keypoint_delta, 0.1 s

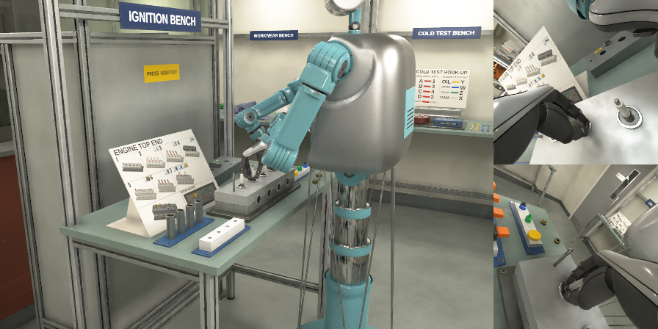R 103 465 1784, 0 100 0, 100 0 0, 9, tips 15 34 124, 24 59 125, 6 57 125. L 23 464 1639, 0 100 0, 100 0 -5, 8, tips 15 -34 125, 25 -54 127, 6 -59 126. Base. Camera 572, 0 25 97, 100 0 0

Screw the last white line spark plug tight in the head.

R500500500504500500495500500t500499500i500500499m500495500 L500500500493501500509501500t501489497i499501498m500506498 B500500500
